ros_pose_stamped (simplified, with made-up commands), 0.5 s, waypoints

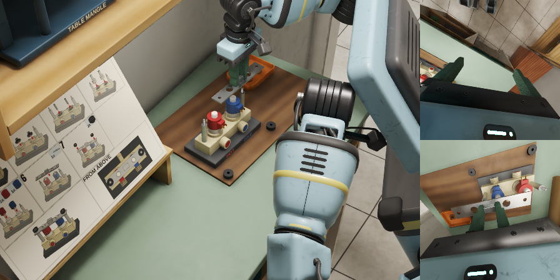R 556 -268 173, -1 0 -100, 40 92 0, 23. L 331 155 301, 0 0 -100, 0 100 0, 110. Base. Camera 320 846 1110, 19 -68 -71, -97 -26 -1
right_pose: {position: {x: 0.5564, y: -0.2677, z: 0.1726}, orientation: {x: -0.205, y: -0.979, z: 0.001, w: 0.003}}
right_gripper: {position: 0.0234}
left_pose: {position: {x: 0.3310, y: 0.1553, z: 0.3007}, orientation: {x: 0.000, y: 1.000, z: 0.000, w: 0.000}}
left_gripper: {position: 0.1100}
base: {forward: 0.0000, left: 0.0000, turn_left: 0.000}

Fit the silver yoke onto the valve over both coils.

right_pose: {position: {x: 0.5804, y: -0.2146, z: 0.1561}, orientation: {x: -0.205, y: -0.979, z: 0.000, w: 0.001}}
right_gripper: {position: 0.0175}
left_pose: {position: {x: 0.3310, y: 0.1554, z: 0.3006}, orientation: {x: 0.000, y: 1.000, z: 0.000, w: 0.000}}
base: {forward: -0.0001, left: -0.0002, turn_left: 0.000}
